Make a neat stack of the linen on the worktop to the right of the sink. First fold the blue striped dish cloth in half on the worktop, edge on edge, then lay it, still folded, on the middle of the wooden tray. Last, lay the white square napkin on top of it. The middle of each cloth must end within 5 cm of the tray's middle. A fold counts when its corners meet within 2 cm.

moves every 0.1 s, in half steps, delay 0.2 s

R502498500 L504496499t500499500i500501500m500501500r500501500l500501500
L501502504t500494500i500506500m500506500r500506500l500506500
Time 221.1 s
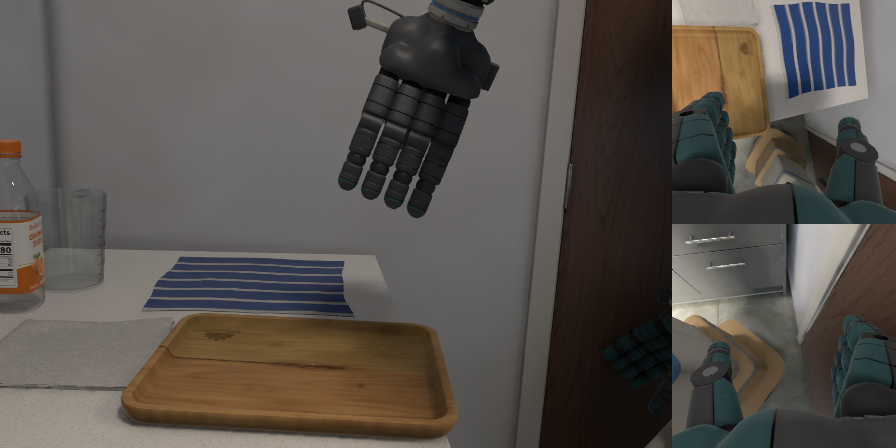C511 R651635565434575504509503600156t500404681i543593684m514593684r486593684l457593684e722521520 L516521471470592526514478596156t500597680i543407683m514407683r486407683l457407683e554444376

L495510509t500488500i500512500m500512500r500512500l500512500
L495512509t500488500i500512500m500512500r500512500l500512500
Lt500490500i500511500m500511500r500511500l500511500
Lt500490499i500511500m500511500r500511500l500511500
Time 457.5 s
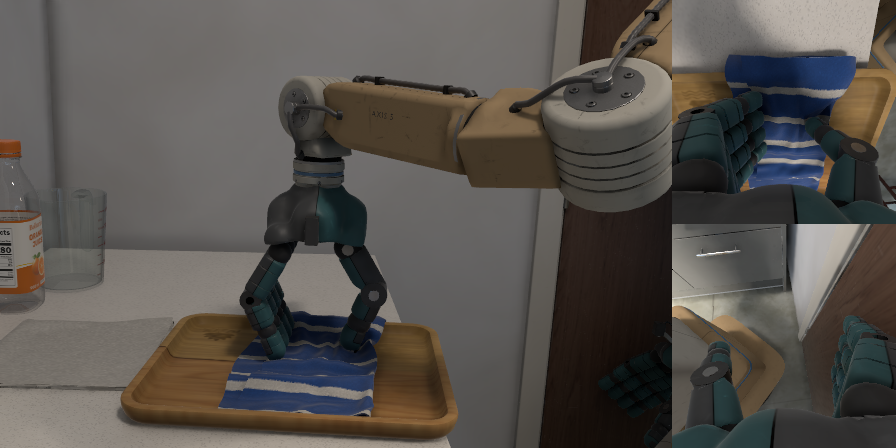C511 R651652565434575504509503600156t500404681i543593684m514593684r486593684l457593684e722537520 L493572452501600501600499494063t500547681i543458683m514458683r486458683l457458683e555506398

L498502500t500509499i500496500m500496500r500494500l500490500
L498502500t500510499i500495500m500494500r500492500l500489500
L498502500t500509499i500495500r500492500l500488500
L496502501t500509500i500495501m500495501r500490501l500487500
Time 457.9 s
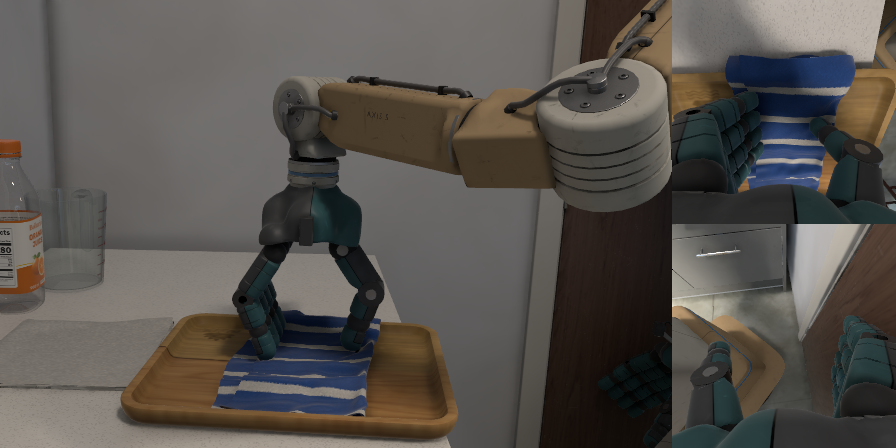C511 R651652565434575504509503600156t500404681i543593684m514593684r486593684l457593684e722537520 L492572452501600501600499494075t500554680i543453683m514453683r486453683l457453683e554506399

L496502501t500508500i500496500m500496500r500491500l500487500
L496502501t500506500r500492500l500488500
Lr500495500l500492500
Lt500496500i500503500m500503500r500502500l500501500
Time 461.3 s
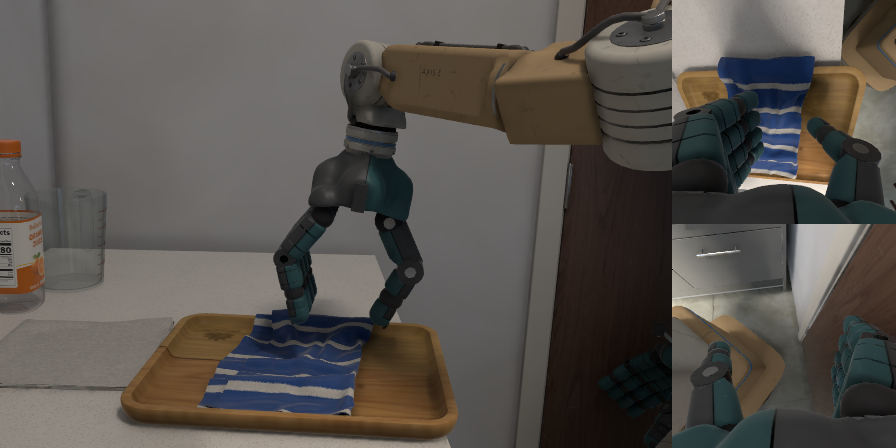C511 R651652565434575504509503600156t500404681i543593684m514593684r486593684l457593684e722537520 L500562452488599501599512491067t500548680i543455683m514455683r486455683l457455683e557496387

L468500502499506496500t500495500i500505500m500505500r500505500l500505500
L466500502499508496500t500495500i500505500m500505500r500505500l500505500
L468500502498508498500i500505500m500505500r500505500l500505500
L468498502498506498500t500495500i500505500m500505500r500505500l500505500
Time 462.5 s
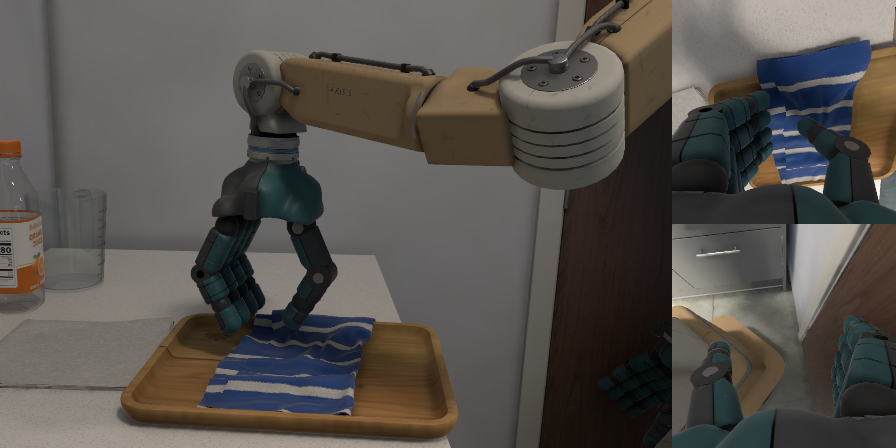C511 R651652565434575504509503600156t500404681i543593684m514593684r486593684l457593684e722537520 L479567453498600501597502477035t500532680i543471683m514471683r486471683l457471683e548503405

Lt500499500
Lt500496499i500502500m500502500r500502500l500502500
Lt500491498i500504499m500504499r500504499l500504499
Lt500500501i500501500m500501500r500501500l500501500
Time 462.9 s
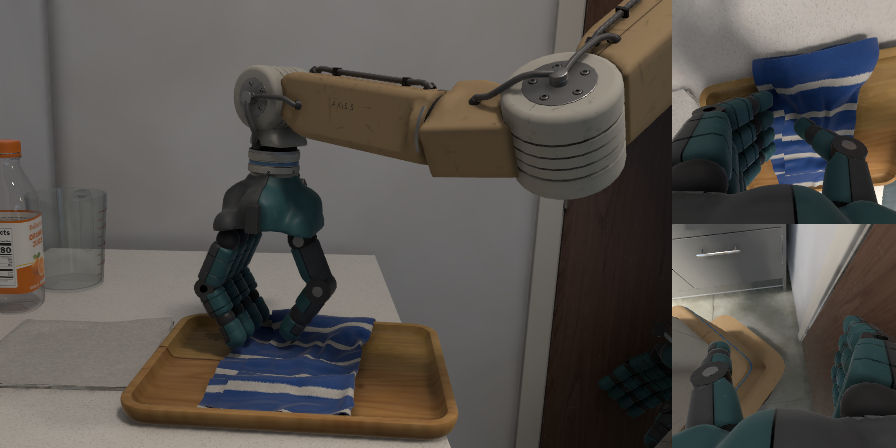C511 R651652565434575504509503600156t500404681i543593684m514593684r486593684l457593684e722537520 L480569453499600501597502477028t500529679i543474683m514474683r486474683l457474683e548504405

Li500499500m500499500r500499500l500499500
L504498498
L503500496
L505502495
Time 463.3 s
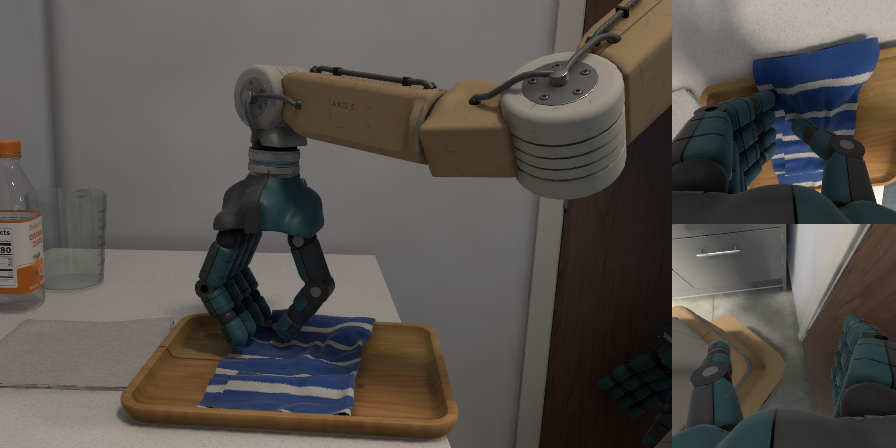C511 R651652565434575504509503600156t500404681i543593684m514593684r486593684l457593684e722537520 L480569453498600501597502477025t500526680i543476683m514476683r486476683l457476683e548504405

L505500495
L504498498
hold
hold
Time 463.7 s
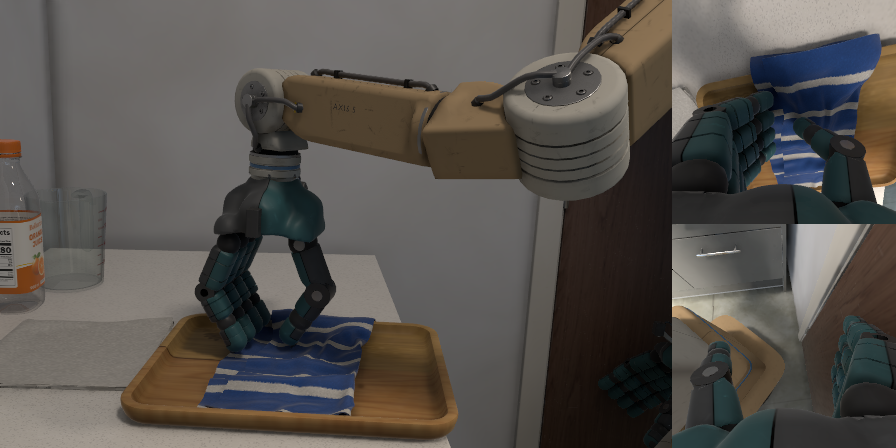C511 R651652565434575504509503600156t500404681i543593684m514593684r486593684l457593684e722537520 L480570452498600501597502477027t500528680i543475683m514475683r486475683l457475683e549504405

L504498499
L504502499
L504504499
L502506500
L502506500
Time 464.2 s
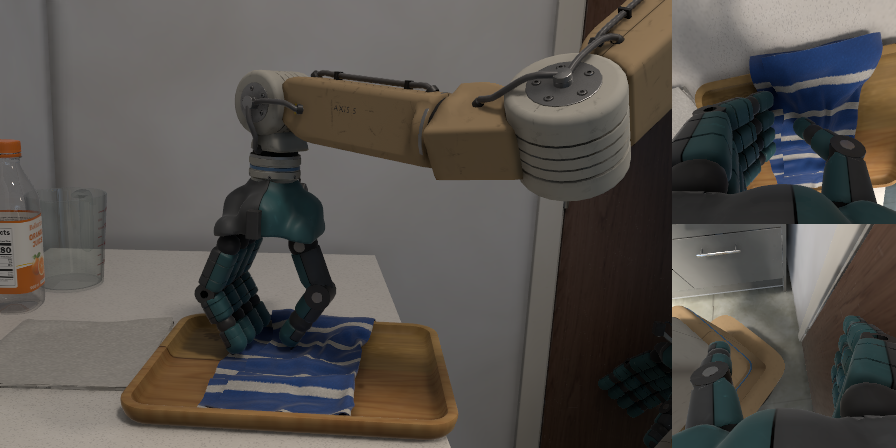C511 R651652565434575504509503600156t500404681i543593684m514593684r486593684l457593684e722537520 L480571452498600501597502477027t500528680i543475683m514475683r486475683l457475683e549505405

L504496499
hold
hold
hold
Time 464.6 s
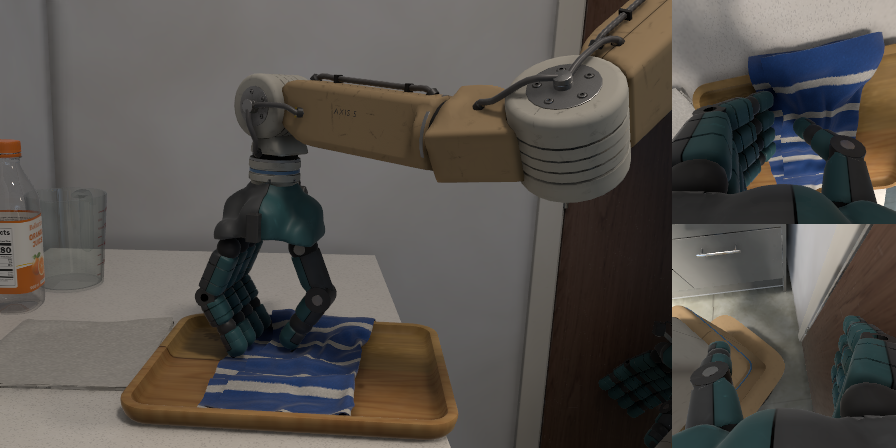C511 R651652565434575504509503600156t500404681i543593684m514593684r486593684l457593684e722537520 L480571452499600501597502477027t500528680i543475683m514475683r486475683l457475683e549505405

hold
L502496500t500501500
hold
L502500500
hold
L502500500
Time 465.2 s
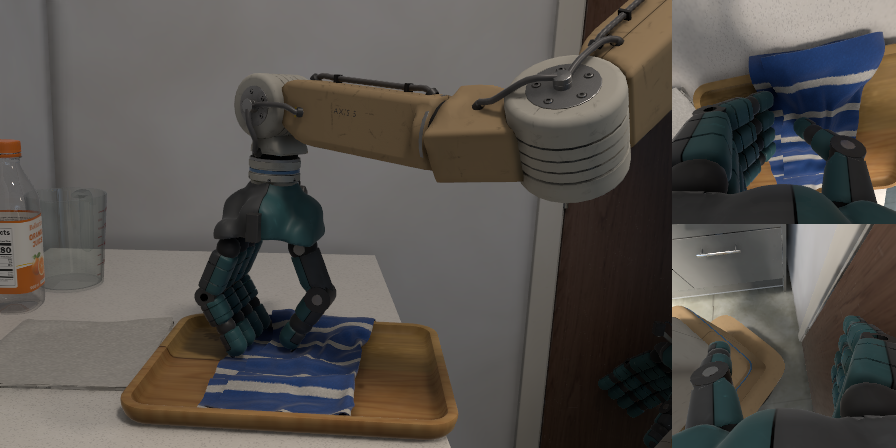C511 R651652565434575504509503600156t500404681i543593684m514593684r486593684l457593684e722537520 L480572452499600501597502477027t500528680i543475683m514475683r486475683l457475683e549505405

L502502500
hold
L504502499t500498500i500502500m500502500r500502500l500502500
L506502499500500502500t500497499i500501500m500501500r500501500l500501500
L508504499t500492497i500503499m500503499r500503499l500503499
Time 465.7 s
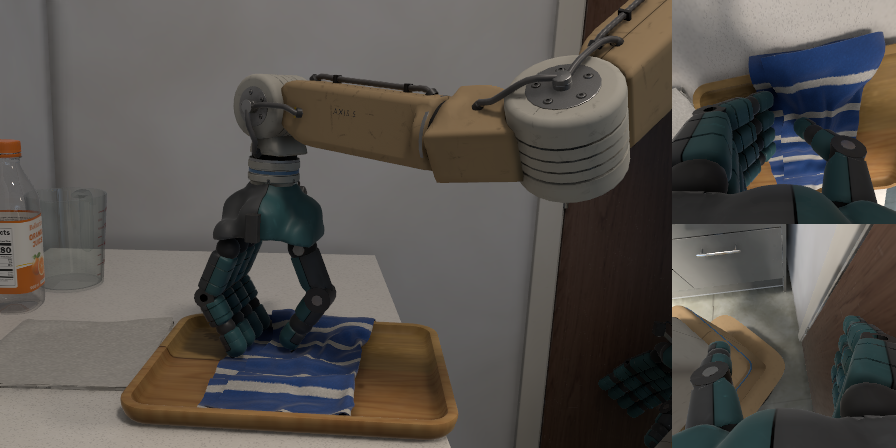C511 R651652565434575504509503600156t500404681i543593684m514593684r486593684l457593684e722537520 L480572452499600501597501477028t500528680i543475683m514475683r486475683l457475683e549505405

L508502499502500504500t500488497i500504499m500504499r500504499l500504499
L508502499t500490497
L508500499501500504500
L508500499t500495499i500503500m500503500r500503500l500503500
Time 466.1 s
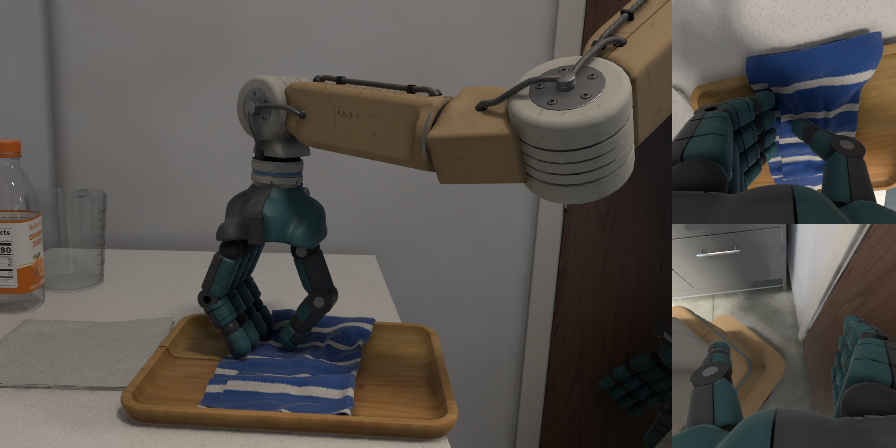C511 R651652565434575504509503600156t500404681i543593684m514593684r486593684l457593684e722537520 L481572452498600502597503477017t500521678i543478682m514478682r486478682l457478682e550505404

L508500499500500502500
L508500499500500502500t500497500i500503500m500503500r500503500l500503500
L510502499500500502500t500497500i500503500m500503500r500503500l500503500
L510502499502500502500t500497500
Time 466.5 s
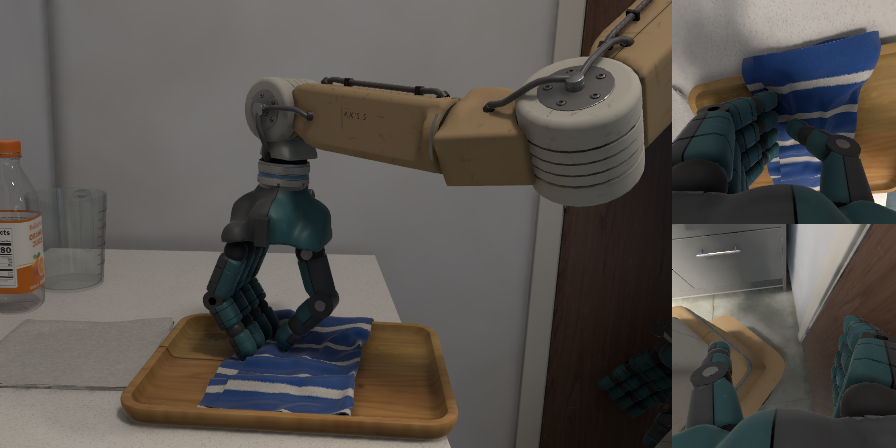C511 R651652565434575504509503600156t500404681i543593684m514593684r486593684l457593684e722537520 L482572452496600501597504477009t500516676i543481682m514481682r486481682l457481682e551505402

L508502499502500502500t500497500i500503500m500503500r500503500l500503500
Lt500497500
L504502499i500503500m500503500r500503500l500503500
Lt500497500
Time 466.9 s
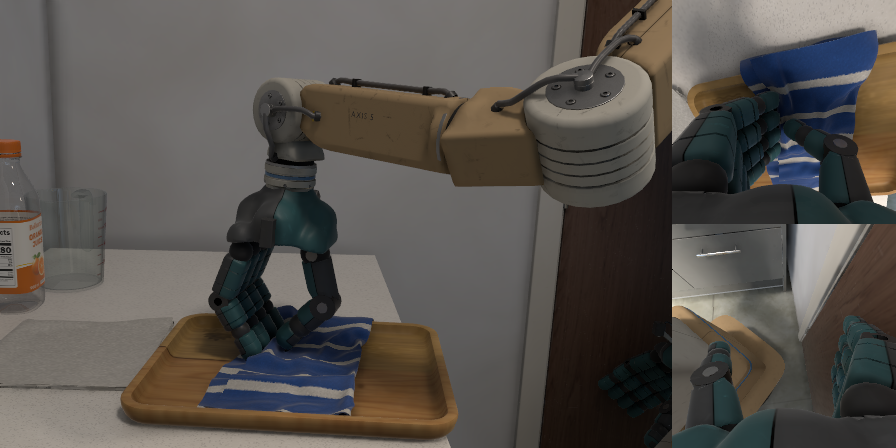C511 R651652565434575504509503600156t500404681i543593684m514593684r486593684l457593684e722537520 L483573451494600502597506476003t500513676i543484682m514484682r486484682l457484682e552505401

Li500503500m500503500r500503500l500503500
hold
Lt500497500i500502500m500502500r500502500l500502500
Li500502500m500502500r500502500l500502500
Li500502500m500502500r500502500l500502500
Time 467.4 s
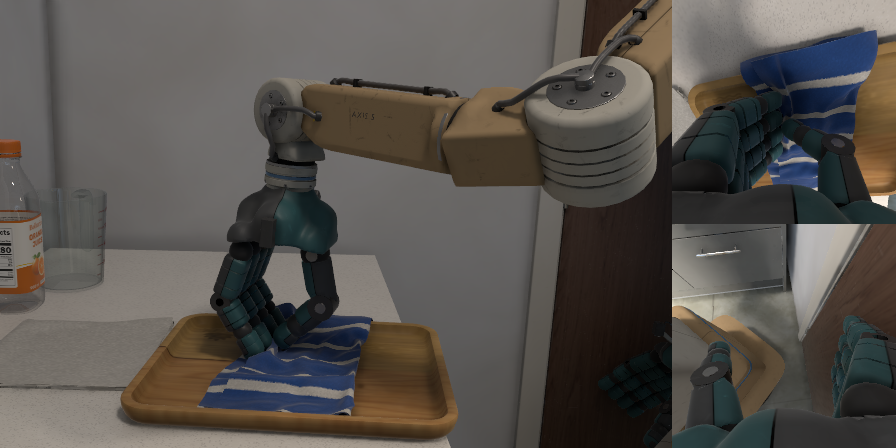C511 R651652565434575504509503600156t500404681i543593684m514593684r486593684l457593684e722537520 L483572451494600502597507476000t500510676i543488682m514488682r486488682l457488682e552505401

Li500503499m500503499r500503499l500503499
L506498499
L506492499
L502486502i500502500m500502500r500502500l500502500
L500480502
L500480502t500498500
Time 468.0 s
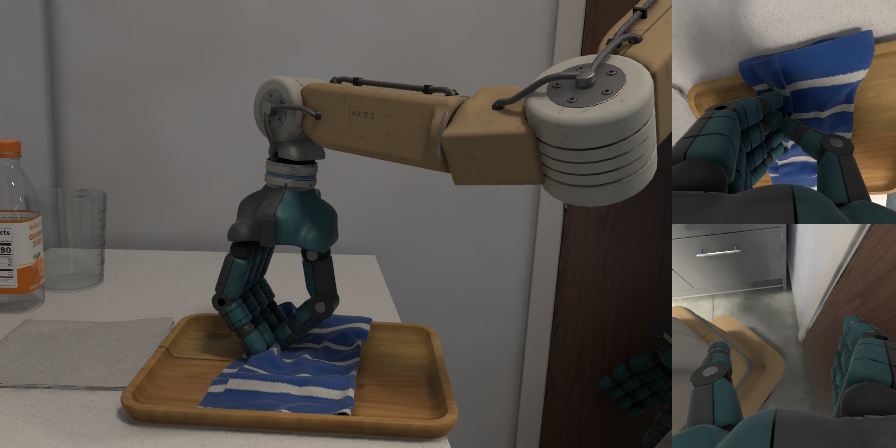C511 R651652565434575504509503600156t500404681i543593684m514593684r486593684l457593684e722537520 L483572451494600502597506477000t500510677i543488682m514488682r486488682l457488682e552504400

L500484502
L500488500
Lt500497499i500502499m500502499r500502499l500502499
hold
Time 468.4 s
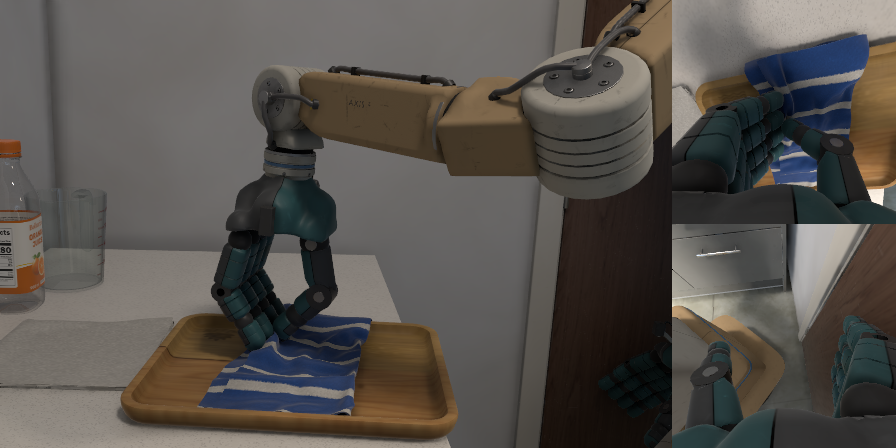C511 R651652565434575504509503600156t500404681i543593684m514593684r486593684l457593684e722537520 L482569452494600502597506477000t500510677i543489683m514489683r486489683l457489683e551503400

hold
hold
hold
hold
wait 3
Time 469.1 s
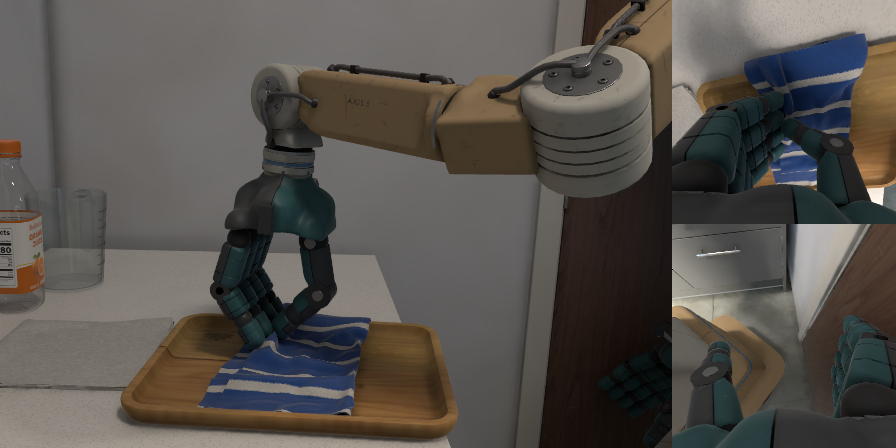C511 R651652565434575504509503600156t500404681i543593684m514593684r486593684l457593684e722537520 L482569451494600502597506477000t500510677i543489682m514489682r486489682l457489682e551503400

hold
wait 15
L502496502500500502500
L500492502501500506500
L496486502501500508500
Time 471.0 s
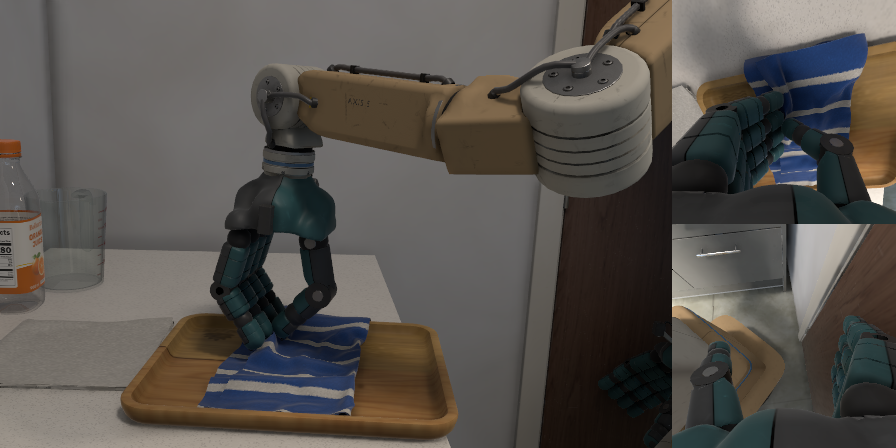C511 R651652565434575504509503600156t500404681i543593684m514593684r486593684l457593684e722537520 L482569452494600502597506477000t500510677i543489682m514489682r486489682l457489682e551503400

L492484503503500510500
L488486502504500512500
L486488504504500514500
L486490504502500514500
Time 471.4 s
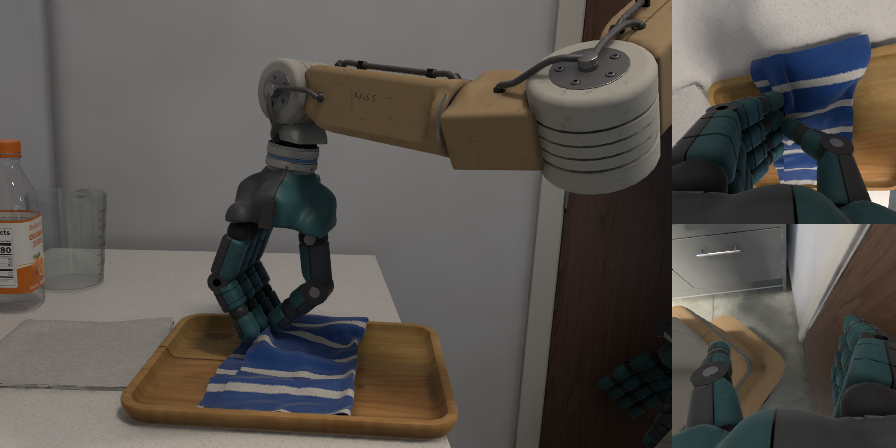C511 R651652565434575504509503600156t500404681i543593684m514593684r486593684l457593684e722537520 L480567452487599504596514477000t500510677i543489682m514489682r486489682l457489682e552501397

L486492504502500512500
L491494505503500510500
L496496502
L502498500501500504500
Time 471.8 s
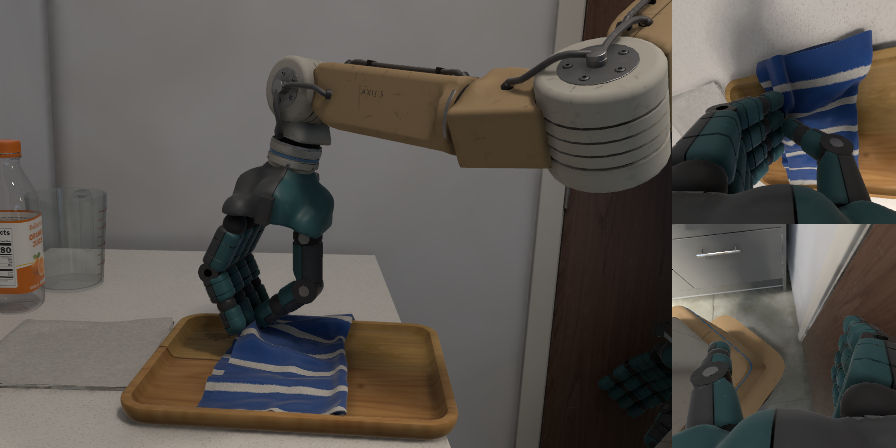C511 R651652565434575504509503600156t500404681i543593684m514593684r486593684l457593684e722537520 L476566453478597506595522477000t500510677i543489682m514489682r486489682l457489682e553501396

L504498499500500502500
L504496499
hold
hold
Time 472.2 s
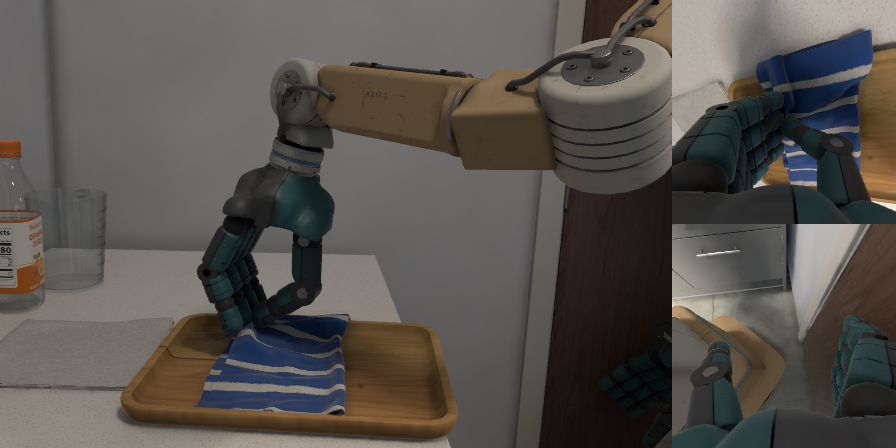C511 R651652565434575504509503600156t500404681i543593684m514593684r486593684l457593684e722537520 L476566453477597506594524477000t500510677i543489682m514489682r486489682l457489682e553501395

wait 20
L502496500
L500498498
L498500496
L498504496
L498508496
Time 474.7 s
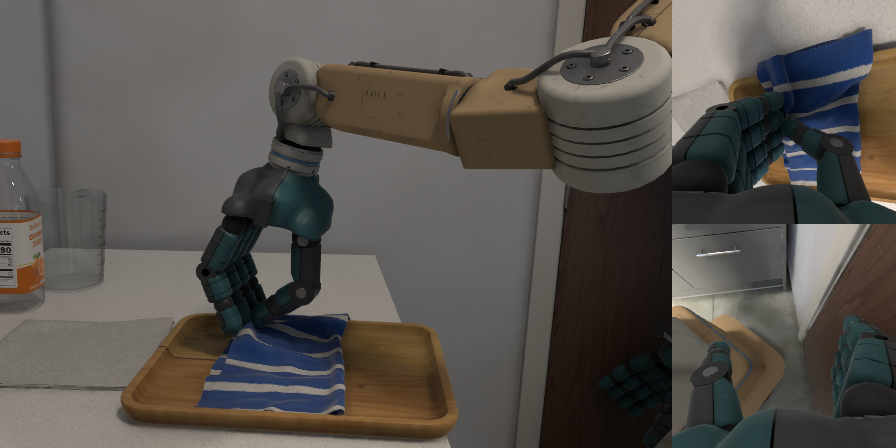C511 R651652565434575504509503600156t500404681i543593684m514593684r486593684l457593684e722537520 L475566453477597506594524477000t500510677i543489682m514489682r486489682l457489682e553501395

L498510496
L498510496
L500506498
L502504500
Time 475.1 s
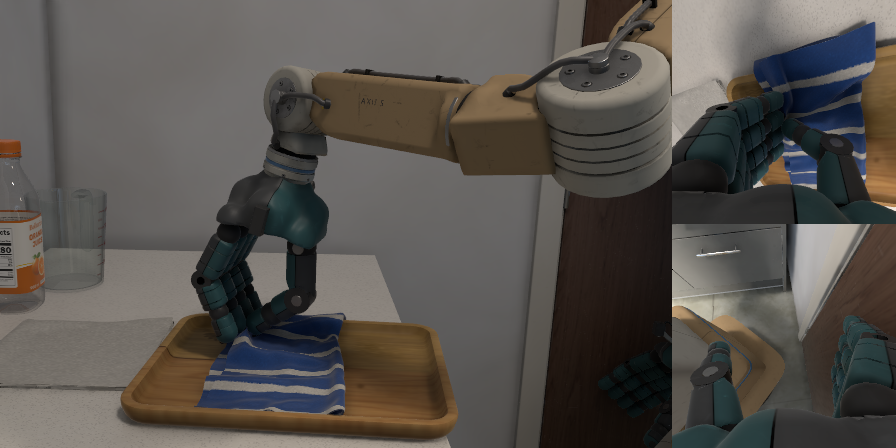C511 R651652565434575504509503600156t500404681i543593684m514593684r486593684l457593684e722537520 L474569452477597507595524477000t500510677i543489682m514489682r486489682l457489682e554503396

hold
hold
L504496499
hold
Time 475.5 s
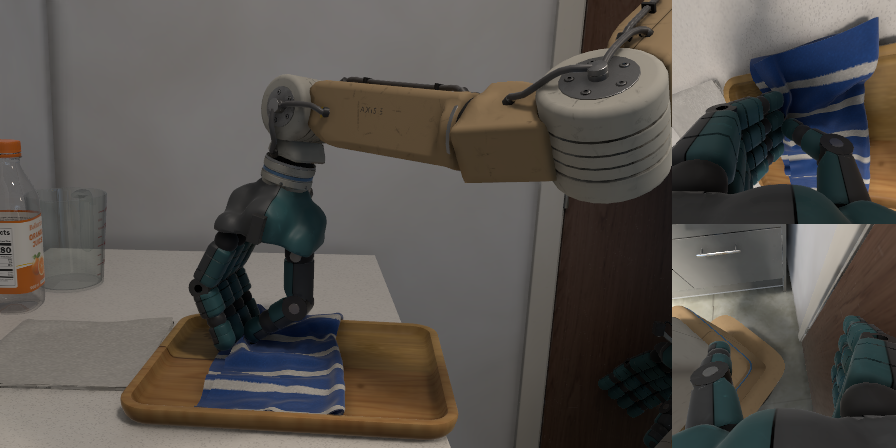C511 R651652565434575504509503600156t500404681i543593684m514593684r486593684l457593684e722537520 L474570452477597506594524477000t500510677i543489682m514489682r486489682l457489682e554503397

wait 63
L502498500
L502502500
L504504501
L504504501
L502504500
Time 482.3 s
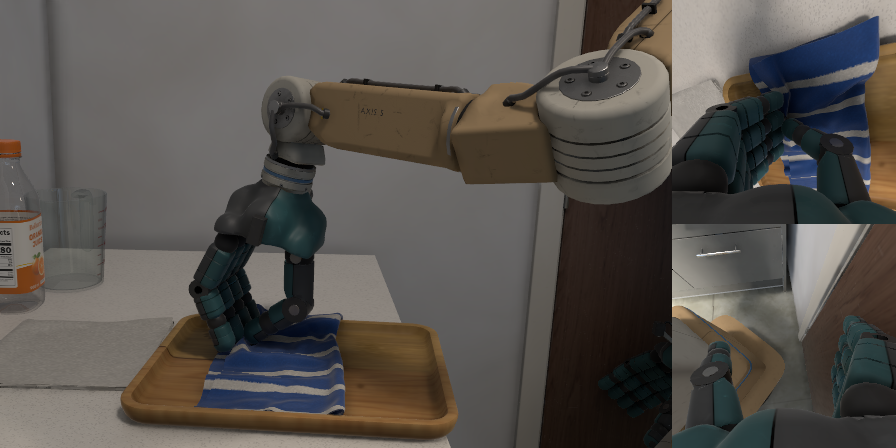C511 R651652565434575504509503600156t500404681i543593684m514593684r486593684l457593684e722537520 L474571452477597506595524477000t500510677i543489682m514489682r486489682l457489682e554504397

L502506500
L504496499
hold
hold
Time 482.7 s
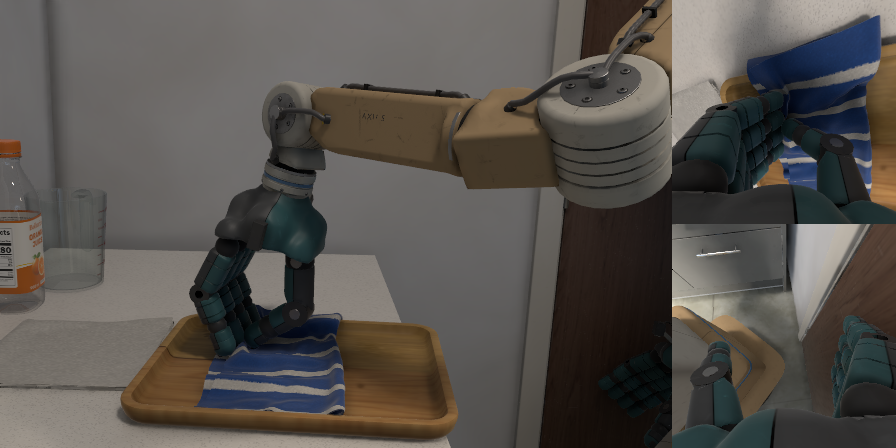C511 R651652565434575504509503600156t500404681i543593684m514593684r486593684l457593684e722537520 L474572452477597506594524477000t500510677i543489682m514489682r486489682l457489682e554505397

L502496500
hold
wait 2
L500496500
L496494501t500500501i500501500m500501500r500501500l500501500
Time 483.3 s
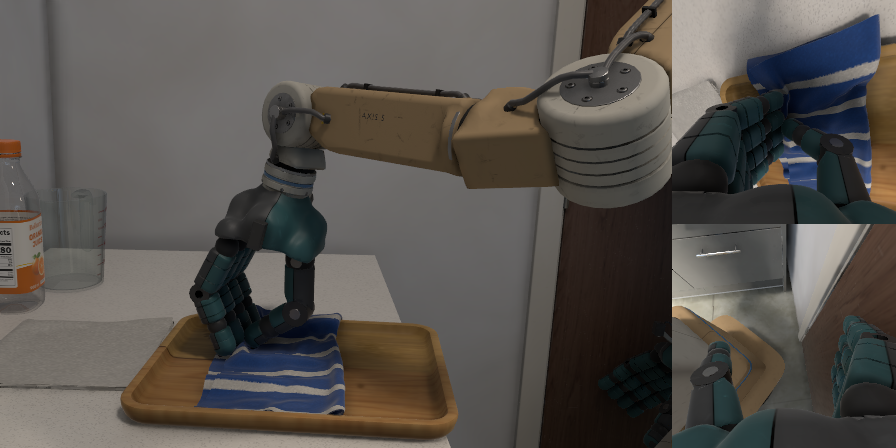C511 R651652565434575504509503600156t500404681i543593684m514593684r486593684l457593684e722537520 L474572452477597506594524477000t500510677i543489682m514489682r486489682l457489682e554505397

L496494502t500507502i500496501m500496501r500496501l500496501
L496494502t500509503i500495501m500495501r500495501l500495501
L496494502t500515503i500490501m500490501r500490501l500490501
L498496502t500516502
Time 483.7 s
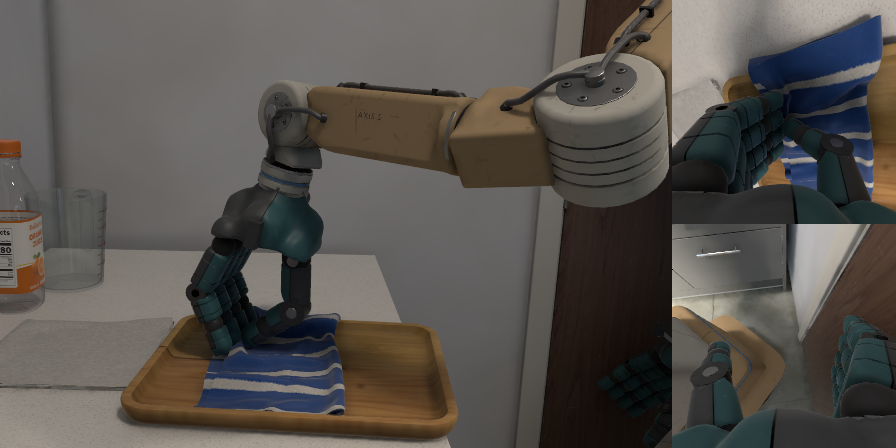C511 R651652565434575504509503600156t500404681i543593684m514593684r486593684l457593684e722537520 L473572452477597506594524477001t500513678i543486683m514486683r486486683l457486683e554504398

L500498500t500516502i500494500m500494500r500494500l500494500
Lt500515502
Lt500513502
Lt500511502
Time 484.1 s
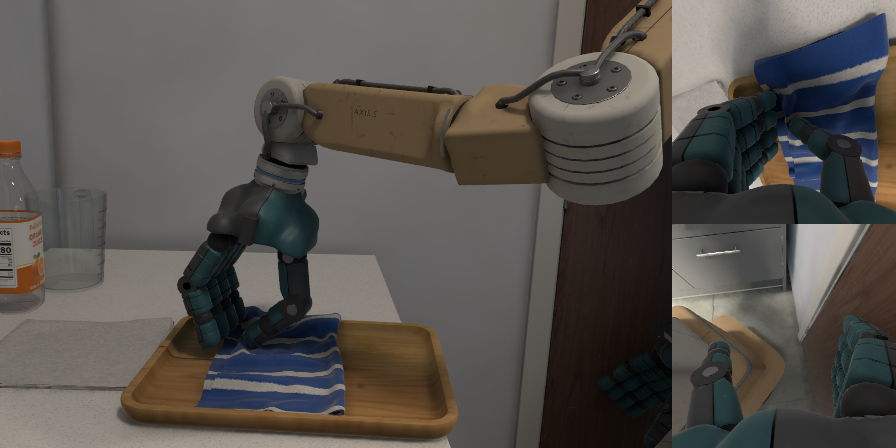C511 R651652565434575504509503600156t500404681i543593684m514593684r486593684l457593684e722537520 L472571453477597507594524477019t500523679i543478684m514478684r486478684l457478684e553504399

Lt500510502
Lt500510502i500499500m500499500r500499500l500499500
L506494497t500508502
L506478497t500509502i500499500m500499500r500499500l500499500
L494458503501496504500t500504502i500499500m500499500r500499500l500499500
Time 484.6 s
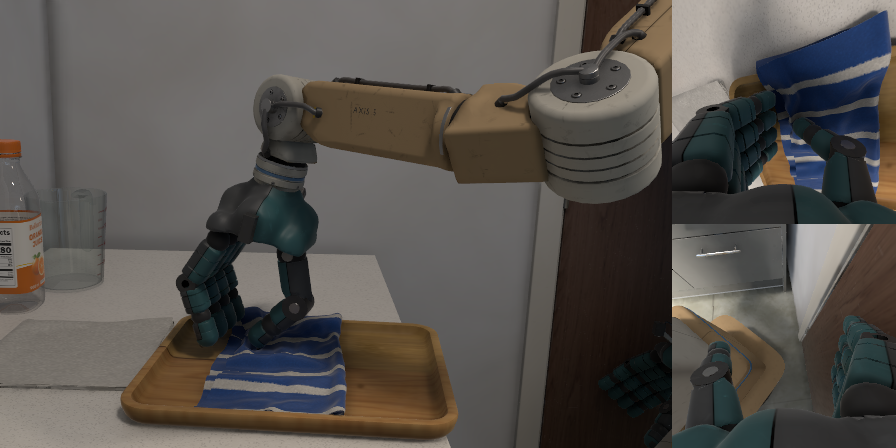C511 R651652565434575504509503600156t500404681i543593684m514593684r486593684l457593684e722537520 L471570453477597506594524477025t500528680i543477684m514477684r486477684l457477684e552504399

L479444509501492510500t500497500
L462442515502486516500t500494499
L448452519503482520500t500494499
L452468516502484518500t500495499
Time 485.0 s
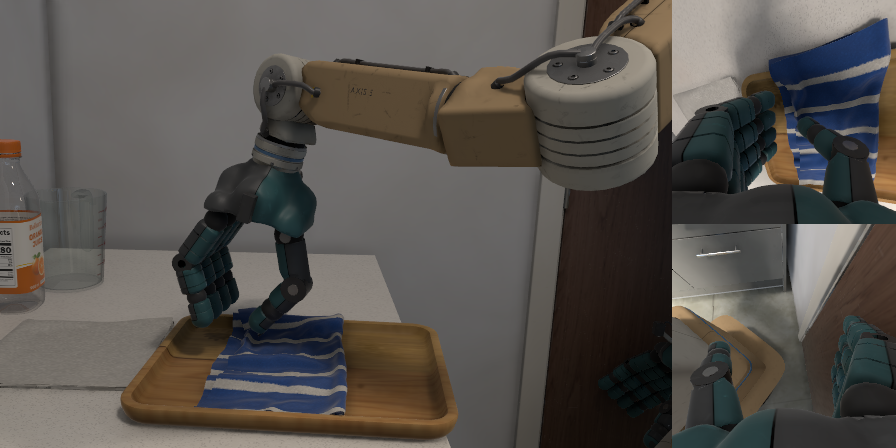C511 R651652565434575504509503600156t500404681i543593684m514593684r486593684l457593684e722537520 L468562453472596506594528482030t500533681i543477684m514477684r486477684l457477684e550500398

L465478511502488514500
L482486504501494510500
L496490502501498506500
hold
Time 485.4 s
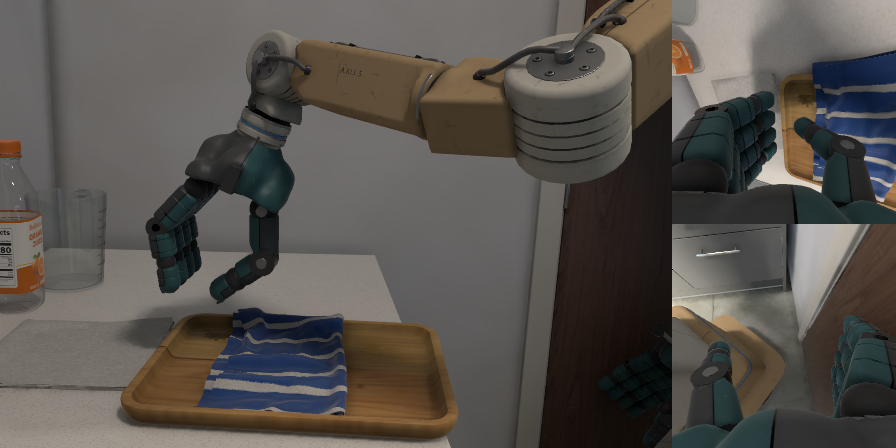C511 R651652566434575504509503600156t500404681i543593684m514593684r486593684l457593684e722537520 L458556457461592504592539493026t500528680i543476684m514476684r486476684l457476684e547500402

hold
L500498500
L482498502500498502500
L463496507502496502500
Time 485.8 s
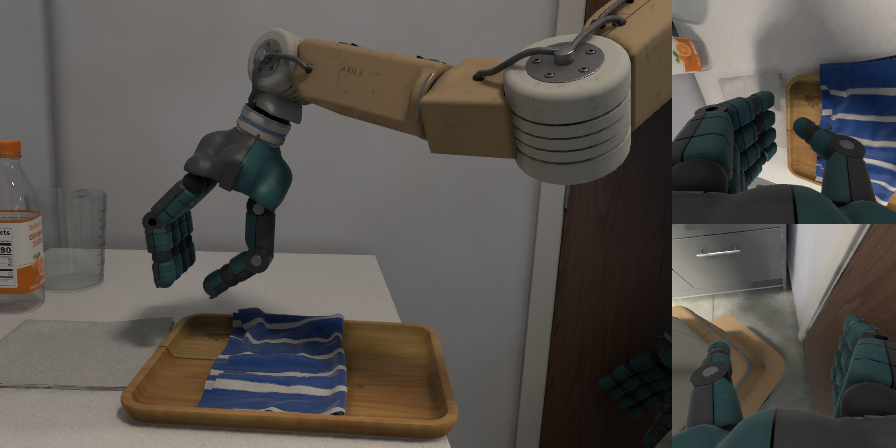C511 R651652565434575504509503600156t500404681i543593684m514593684r486593684l457593684e722537520 L457555457459591504591541493025t500527680i543476684m514476684r486476684l457476684e548501402

L441498512502496504500
L423498514503494506500
L413496515505494505500
L413496513505494507500
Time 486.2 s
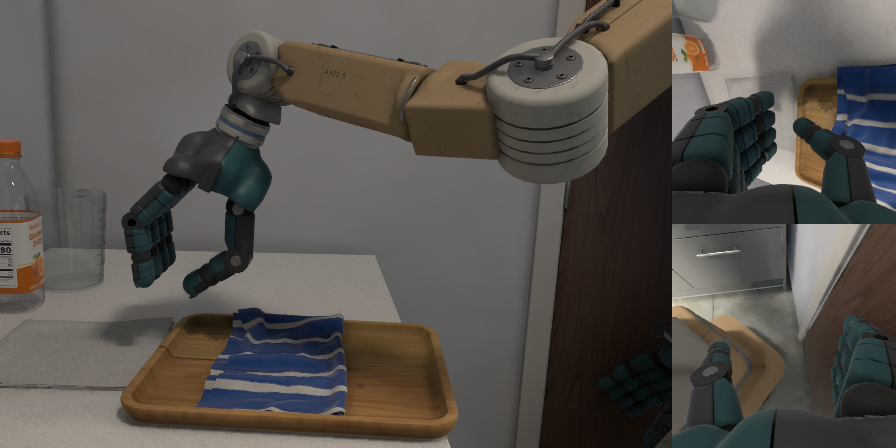C511 R651652565434575504509503600156t500404681i543593684m514593684r486593684l457593684e722537520 L446556459458591504591542496025t500527680i543476684m514476684r486476684l457476684e542501413

L415496513503492508500
L419496510503492508500
L431504513503494508500
L447512509503496508500
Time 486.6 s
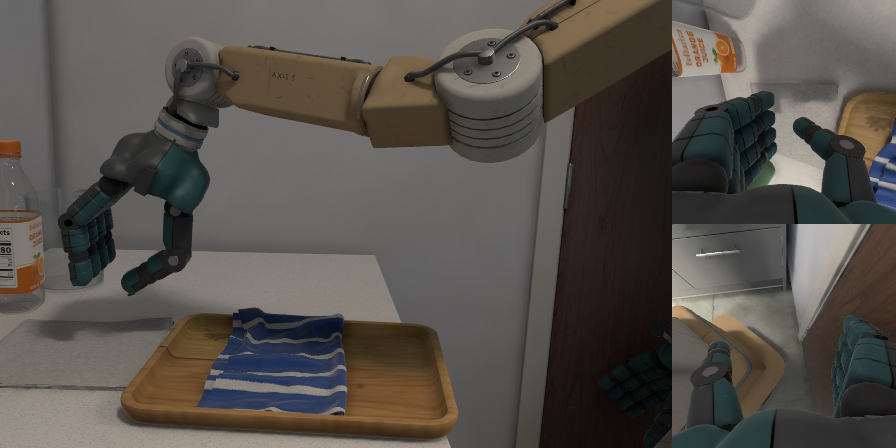C511 R651652565434575504509503600156t500404681i543593684m514593684r486593684l457593684e722537520 L426557462455589505590544502025t500527680i543476684m514476684r486476684l457476684e532495432

L469522506
L490532501
L502532500499498504500
L506520497499498506500
